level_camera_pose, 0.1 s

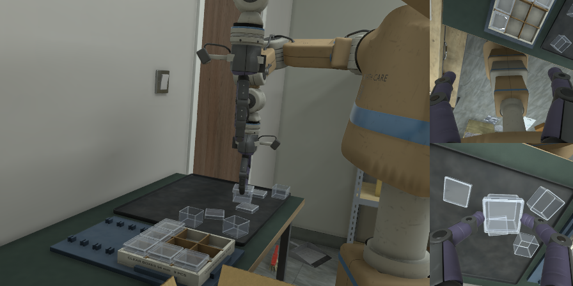R 104 316 1070, 0 100 0, -18 0 -98, 48, tips 0 -31 145, 0 34 146. L 53 108 736, 0 100 0, 4 0 100, 126, tips 0 75 146, 0 -74 147. Base. Camera 422, 1 19 98, 100 -8 0
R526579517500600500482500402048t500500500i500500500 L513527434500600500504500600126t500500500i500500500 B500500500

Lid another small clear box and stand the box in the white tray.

R521578509500600500478500402033t500523493i500467489
